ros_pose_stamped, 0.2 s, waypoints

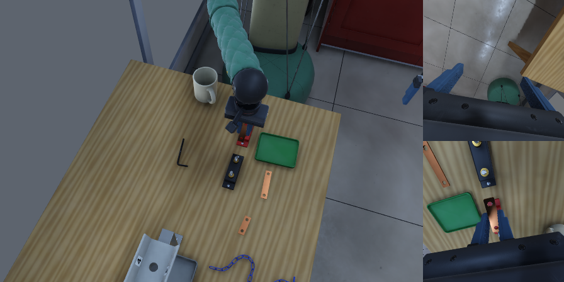R 884 -120 87, -1 0 -100, -18 -98 0, 17. L 813 356 219, 0 0 -100, 0 -100 0, 110. Camera 1459 -139 1019, -49 -7 -87, -13 99 0
right_pose: {position: {x: 0.8840, y: -0.1200, z: 0.0871}, orientation: {x: -0.996, y: 0.090, z: 0.004, w: 0.002}}
right_gripper: {position: 0.0167}
left_pose: {position: {x: 0.8126, y: 0.3563, z: 0.2187}, orientation: {x: 1.000, y: -0.001, z: -0.001, w: 0.000}}
left_gripper: {position: 0.1100}

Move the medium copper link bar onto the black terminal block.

right_pose: {position: {x: 0.9367, y: -0.1292, z: 0.0868}, orientation: {x: -0.996, y: 0.090, z: 0.002, w: 0.002}}
right_gripper: {position: 0.0004}
left_pose: {position: {x: 0.8136, y: 0.3565, z: 0.2177}, orientation: {x: 1.000, y: -0.001, z: -0.001, w: 0.000}}
